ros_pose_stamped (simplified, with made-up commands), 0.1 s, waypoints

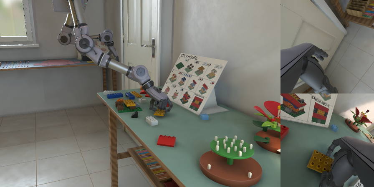R 459 -484 11, 0 0 -100, 85 -52 0, 25, tips 15 19 109, 23 74 110, 5 43 64, -12 41 57, -28 40 52. L 218 358 152, -47 26 -85, -88 -3 48, 96, tips 15 12 123, 26 -105 124, 5 -106 125, -16 -106 122, -39 -101 104. Base. Camera 203 -1639 428, 13 96 -26, 99 -13 0
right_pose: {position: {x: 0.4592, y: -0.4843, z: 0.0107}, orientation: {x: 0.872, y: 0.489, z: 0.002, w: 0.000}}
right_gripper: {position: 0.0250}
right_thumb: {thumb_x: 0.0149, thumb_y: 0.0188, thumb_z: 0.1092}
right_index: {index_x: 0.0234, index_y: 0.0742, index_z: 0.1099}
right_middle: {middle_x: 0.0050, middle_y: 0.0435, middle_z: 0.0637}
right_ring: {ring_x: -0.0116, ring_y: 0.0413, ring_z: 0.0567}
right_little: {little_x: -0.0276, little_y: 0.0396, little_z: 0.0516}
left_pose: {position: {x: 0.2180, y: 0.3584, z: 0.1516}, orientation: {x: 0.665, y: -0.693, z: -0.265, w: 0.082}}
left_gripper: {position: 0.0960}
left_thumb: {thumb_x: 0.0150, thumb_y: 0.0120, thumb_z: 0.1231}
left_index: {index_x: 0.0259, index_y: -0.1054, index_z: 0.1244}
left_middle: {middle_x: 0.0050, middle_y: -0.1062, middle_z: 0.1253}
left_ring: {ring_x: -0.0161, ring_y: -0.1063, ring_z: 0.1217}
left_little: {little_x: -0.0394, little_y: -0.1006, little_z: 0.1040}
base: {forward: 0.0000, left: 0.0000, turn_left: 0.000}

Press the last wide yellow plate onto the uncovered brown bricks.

right_pose: {position: {x: 0.4215, y: -0.4628, z: 0.0420}, orientation: {x: 0.846, y: 0.533, z: 0.007, w: 0.005}}
right_gripper: {position: 0.0101}
right_thumb: {thumb_x: 0.0164, thumb_y: 0.0275, thumb_z: 0.1067}
right_index: {index_x: 0.0229, index_y: 0.0660, index_z: 0.1068}
right_middle: {middle_x: 0.0050, middle_y: 0.0445, middle_z: 0.0629}
right_ring: {ring_x: -0.0116, ring_y: 0.0423, ring_z: 0.0558}
right_little: {little_x: -0.0274, little_y: 0.0397, little_z: 0.0514}
left_pose: {position: {x: 0.2185, y: 0.3578, z: 0.1516}, orientation: {x: 0.665, y: -0.693, z: -0.264, w: 0.083}}
left_little: {little_x: -0.0397, little_y: -0.1020, little_z: 0.1032}
base: {forward: -0.0004, left: 0.0001, turn_left: 0.000}
